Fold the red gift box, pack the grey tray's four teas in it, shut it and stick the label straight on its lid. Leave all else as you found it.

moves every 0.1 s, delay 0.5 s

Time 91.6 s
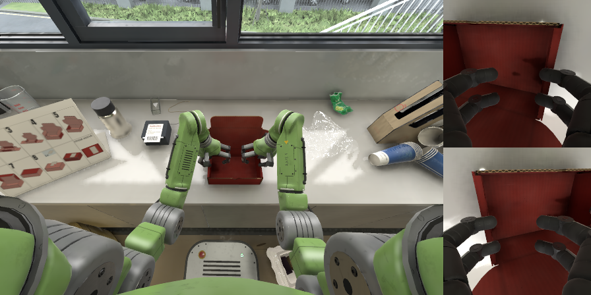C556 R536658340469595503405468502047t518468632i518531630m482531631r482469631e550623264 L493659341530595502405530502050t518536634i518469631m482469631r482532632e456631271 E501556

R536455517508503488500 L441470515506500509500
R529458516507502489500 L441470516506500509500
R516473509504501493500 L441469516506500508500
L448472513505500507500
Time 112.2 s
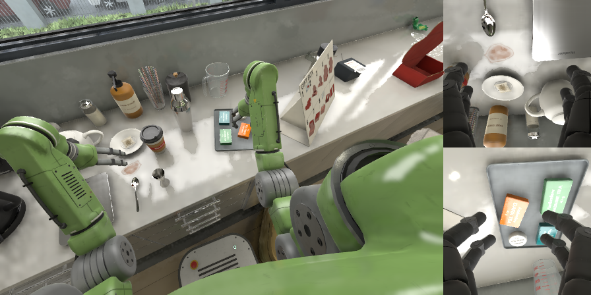C556 R526634372499598522400498502071t519454647i518541646m482541647r482460647e536613293 L397628320489595529405499467126t518574647i518426647m482426647r482574647e435616249 E480556

R502504507498509500500
R502505506498509500500
R502504506498508500500
R501502503499505500500
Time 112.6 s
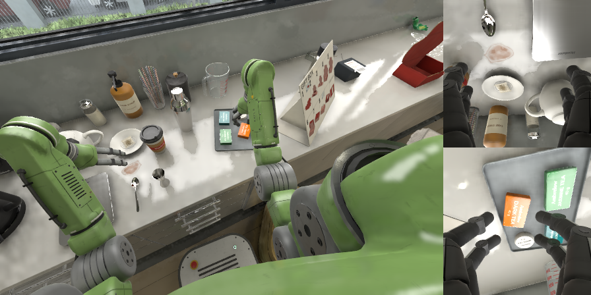C556 R527636374501598518401499515056t519461646i518533646m482533646r482467646e536612297 L397628320489595529405499467126t518574647i518426647m482426647r482574647e435616249 E480556

hold
hold
hold
R500516500500501499500e500509497
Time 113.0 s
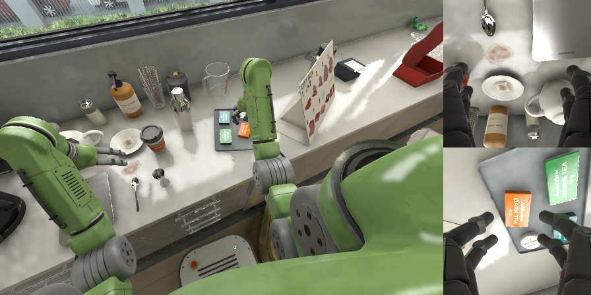C556 R528639377504599514404500528060t519462646i518537646m482538647r482463647e535611301 L397628320489595529405499467126t518574647i518426647m482426647r482574647e435616249 E480556

R500532500
R499539500500501500500
R500531500
R500522499
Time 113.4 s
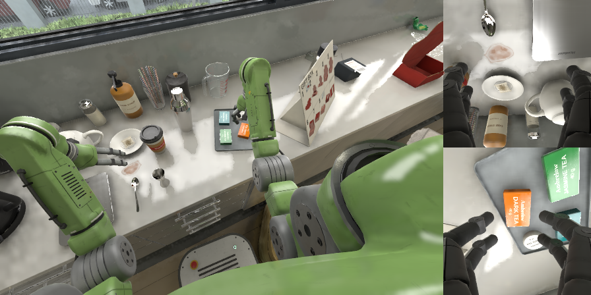C556 R528639378504599513405500531060t519462646i518537646m482538647r482463647e535611302 L397628320489595529405499467126t518574647i518426647m482426647r482574647e435616249 E480556

R500514499
R500506499
hold
hold
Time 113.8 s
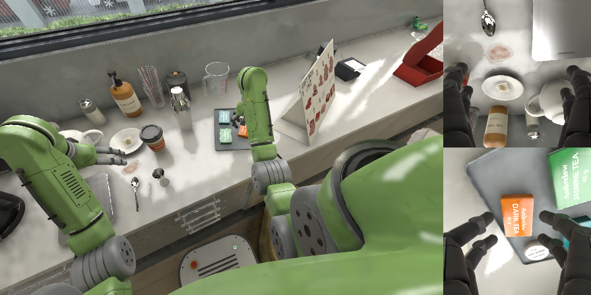C556 R528650379505599513405501532060t519462646i518537646m482538647r482462647e535619300 L397627320489595529405499467126t518574647i518426647m482426647r482574647e435615249 E480556

Rt500503500i500497500m500497500r500503500
Rt500508500i500492500m500492500r500508500
Rt500512500i500488500m500488500r500512500
R500500499t500508500i500492500m500492500r500508500
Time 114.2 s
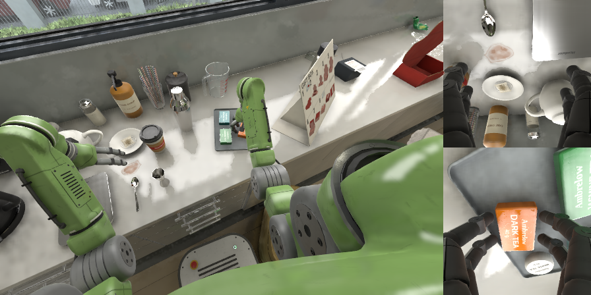C556 R528656379505599513405500532060t519462646i518537646m482538647r482462647e535621299 L397627320489595529405499467126t518574647i518426647m482426647r482574647e435615249 E480556

Rt500509498i500486497m500486497r500514497
Rt500523492i500466487m500466487r500534487
Rt500536484i500450474m500450474r500549474
Ri500450473m500450473r500549473
Rt500535484i500451474m500451474
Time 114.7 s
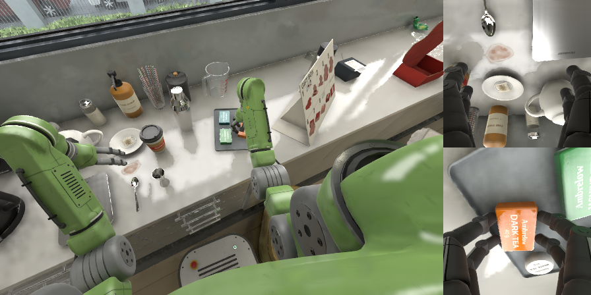C556 R528655379505599513405500532048t519468647i518532647m482533647r482468647e535621299 L397627320489595529405499467126t518574647i518426647m482426647r482574647e435615249 E480556

Rr500548475
Rt500534485
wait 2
R497482498
R493467496501498500500
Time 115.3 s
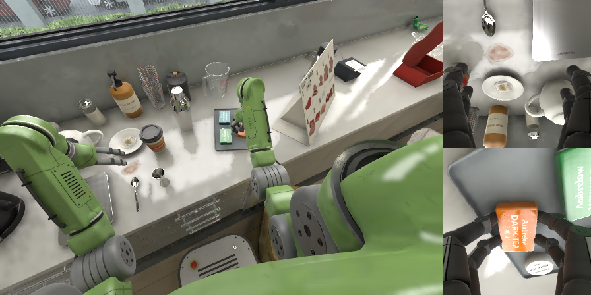C556 R528656379505599513405500532045t519470646i518531646m482531646r482470646e535621299 L397627320489595529405499467126t518574647i518426647m482426647r482574647e435615249 E480556

R482469491501492500500
R472484486500485500500
R464494484499482500500
R461498484499481500500
R465506485500484500500
R473512487500487500500
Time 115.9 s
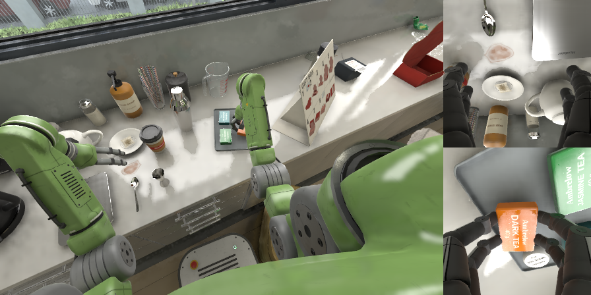C556 R526648378504599514405500530045t519470646i518531646m482531646r482470646e534617299 L397627319489595529405499467126t518574647i518426647m482426647r482574647e435615249 E480556

R485513492
R495509497
R500505499
R501502500
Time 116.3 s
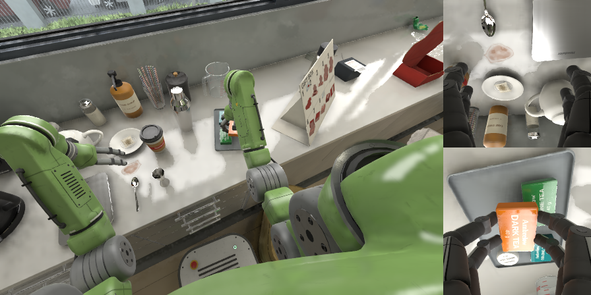C556 R511646372501599514400500505045t519470646i518531646m482531646r482470646e530617296 L397627320489595529405499467126t518574647i518426647m482426647r482574647e435615249 E480556

hold
hold
Rt500526490i500460483m500460483r500538484
Rt500509498i500485497m500485497r500514497
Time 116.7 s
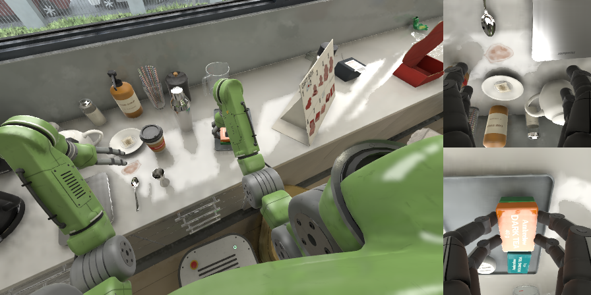C556 R506650370500599514400501497045t519470646i518531646m482531646r482470646e529620294 L397627320489595529405499467126t518574647i518426647m482426647r482574647e435615249 E480556

Rt500499500i500500501m500500501r500500501
Rt500499500i500501500m500501500r500499500
Rt500499500i500502500m500501500r500499500
Rt500499500i500502500m500502500r500499500
Rt500496500i500504500m500504500r500495500
Rt500495500m500504500r500494500
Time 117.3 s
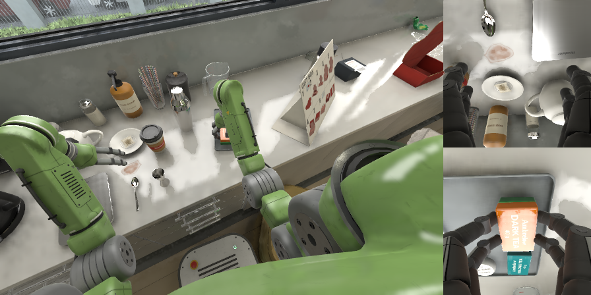C556 R506651370500599514400500497049t519468646i518533647m482533647r482468647e529620294 L397627320489595529405499467126t518574647i518426647m482426647r482574647e435615249 E480556

Rr500496500
Rm500501500
hold
R501497499
R501491500t500502501i500499500m500498500r500501500
R505478507t500504500i500494499m500494499r500506499
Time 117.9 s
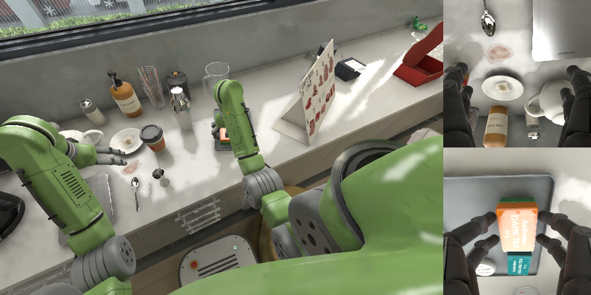C556 R506651370500599514400500497058t519463646i518537647m482537647r482463647e529620294 L397627320489595529405499467126t518574647i518426647m482426647r482574647e435615249 E480556

R511468518499500500500t500501500i500499500m500499500r500501500
R519475532497501500500e502465530 Le500501501
R525489543496502500500t500499500
R528498549496502500500m500501500r500499500
R529500550496502500500
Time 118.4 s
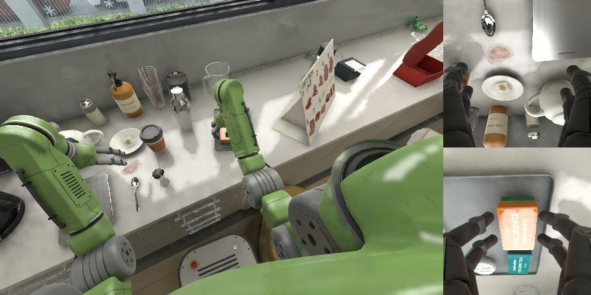C556 R506649370500599514400500497058t519463647i518537647m482537647r482463647e529617295 L397627320489595529405499467126t518574647i518426647m482426647r482574647e435615249 E480556

R529498550497502500500
R527498546497502500500
R518498529
R508498510501501500500
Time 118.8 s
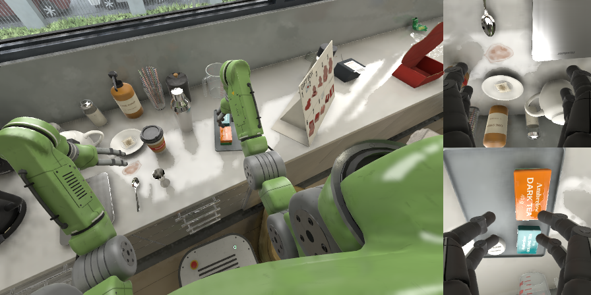C556 R514642384500600509400500499056t519464646i518536647m482536647r482464647e530607311 L397629320489595530405499467126t518574647i518426647m482426647r482574647e435617249 E480556

R501500499
hold
R499502499
R499516500
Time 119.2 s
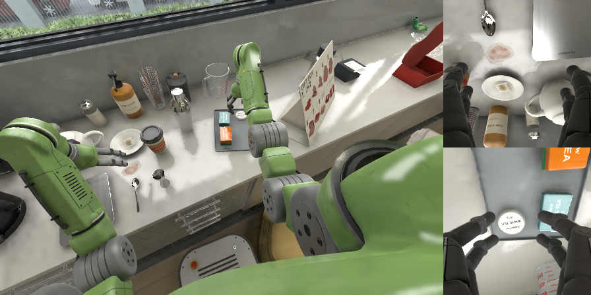C556 R525642403500600502400500501056t519464646i518536647m482536647r482464647e534596327 L397628319489595529405499467126t518574647i518426647m482426647r482574647e435617249 E480556

R499530501
R500535500
R500529499
R500520498
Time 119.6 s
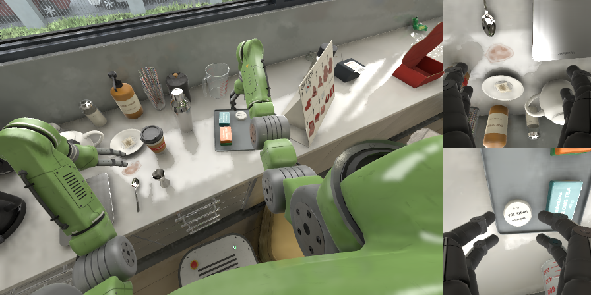C556 R526642404500600504400500502056t519464646i518536647m482536647r482464647e534597327 L397628319489595529405499467126t518574647i518426647m482426647r482574647e435617249 E480556

R500513498
R500505499
hold
hold
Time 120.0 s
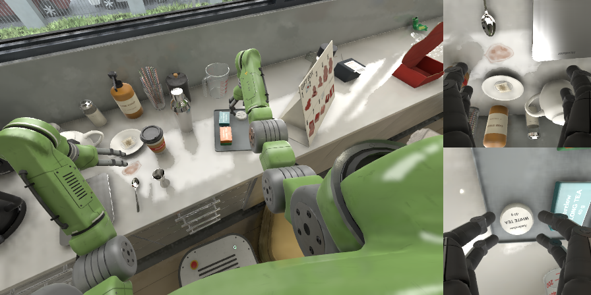C556 R526653404501600503400501502056t519464646i518536647m482536647r482464647e534603326 L397628319489595529405499467126t518574647i518426647m482426647r482574647e435617249 E480556

Rt500503500i500497500m500497500r500503500
Rt500508500i500492500m500492500r500508500
Rt500509500i500492500m500492500r500508500
Rt500509498i500486497m500486497r500514497
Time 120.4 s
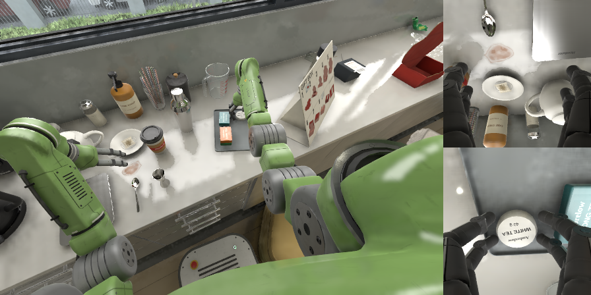C556 R526658404500600504400500502056t519464646i518536647m482536647r482464647e534605326 L397628319489595529405499467126t518574647i518426647m482426647r482574647e435617249 E480556

R500500499t500520493i500470489m500469489r500531489
Rt500532486i500455476m500453476r500546476
Rt500533484i500453474m500452473r500549473
Rt499532485i500454475m500453474
Ri500455476r500548474
